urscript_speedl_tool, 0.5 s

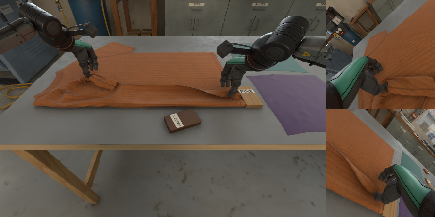R 214 304 390, 0 100 -1, 0 1 100, 40, tips 15 19 124, 21 74 125, 4 74 125, -12 75 122, -27 76 109. L -269 298 489, 0 100 0, 1 0 -100, 40, tips 15 -19 124, 21 -75 125, 4 -75 125, -12 -75 122, -28 -77 109. Base. Head 0 27. Camera 1133, 0 72 70, 100 0 0

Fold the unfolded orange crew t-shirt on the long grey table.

speedl(in_tool([0.000, 0.006, -0.004, 0.00, 0.00, 0.00]), a=5) # right
rq_move(148) # right
set_thumb([0.000, 0.000, 0.000]) # right
set_index([0.000, 0.000, 0.000]) # right
set_middle([0.000, 0.000, 0.000]) # right
set_ring([0.000, 0.000, 0.000]) # right
set_little([0.000, 0.000, 0.000]) # right
speedl(in_tool([0.000, -0.008, -0.004, 0.00, 0.00, 0.00]), a=5) # left
rq_move(148) # left
set_thumb([0.000, 0.000, 0.000]) # left
set_index([0.000, 0.000, 0.000]) # left
set_middle([0.000, 0.000, 0.000]) # left
set_ring([0.000, 0.000, 0.000]) # left
set_little([0.000, 0.000, 0.000]) # left
set_base([0.000, 0.000, 0.000])
set_head([0.00, 0.00])
